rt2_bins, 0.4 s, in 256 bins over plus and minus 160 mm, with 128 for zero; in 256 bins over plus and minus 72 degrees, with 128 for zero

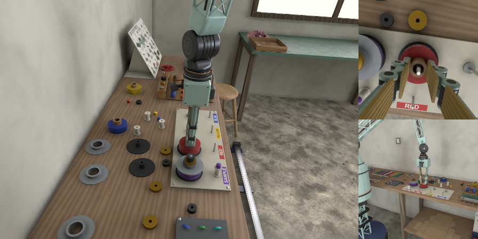R 385 -569 71, 0 0 -100, 0 -100 0, 32. Base. Camera 435 146 610, 0 -84 -55, -100 -4 6

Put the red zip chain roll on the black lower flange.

0 128 128 128 128 128 128 186 128 128 128
